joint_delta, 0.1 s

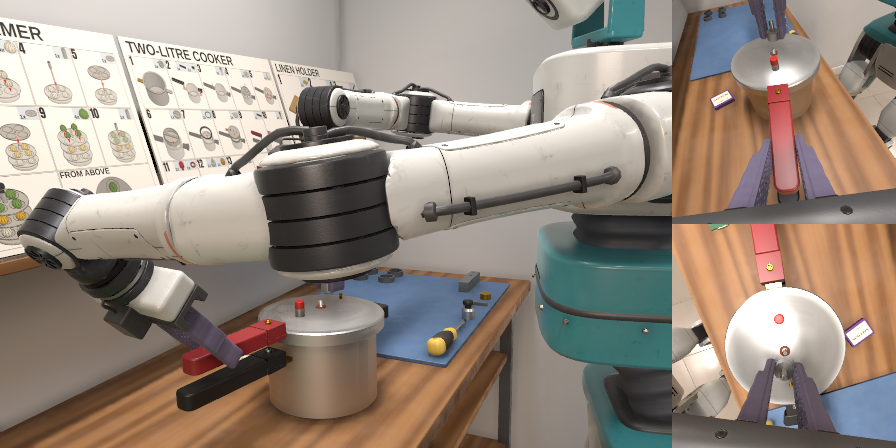R joints 97 21 -91 97 97 -91 -155, 435 -47 181, -1 0 -100, 78 -63 -1, 25. L joints 82 39 -89 61 -49 85 -94, 520 160 141, -25 -66 -71, -94 35 0, 30. Torso joints 372. Base. Camera 194 789 412, 26 -95 -16, -97 -26 -3

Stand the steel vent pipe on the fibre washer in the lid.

R501500501499501499500475 L500500500500501501501470 B500500500
